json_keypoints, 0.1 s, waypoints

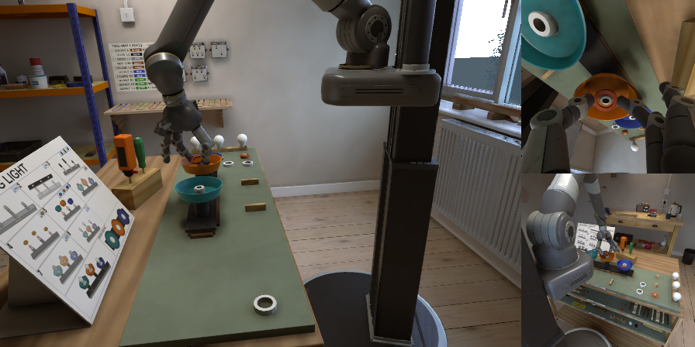R 525 182 168, -10 -28 -96, 94 -33 0, 37, tips 0 -36 175, 30 95 177, 0 25 177, -30 94 176. Base. Camera 123 1091 476, 21 -91 -35, -98 -21 -3
{"arm": {"points": [536.7, 215.6, 282.9, 498.1, 191.3, 168.2, 552.3, 172.5, 168.3], "thumb": [0.0, -36.0, 175.5], "index": [30.3, 95.1, 176.6], "middle": [0.0, 24.7, 177.3], "ring": [-30.3, 94.0, 175.9]}, "base": [0.0, 0.0, 0.000]}

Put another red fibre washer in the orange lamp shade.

{"arm": {"points": [536.8, 214.6, 280.1, 504.9, 189.0, 165.2, 545.9, 174.8, 165.1], "thumb": [0.0, -26.4, 173.6], "index": [30.3, 95.6, 176.0], "middle": [0.0, 11.9, 173.2], "ring": [-30.3, 94.1, 175.8]}, "base": [0.9, 0.0, 0.000]}
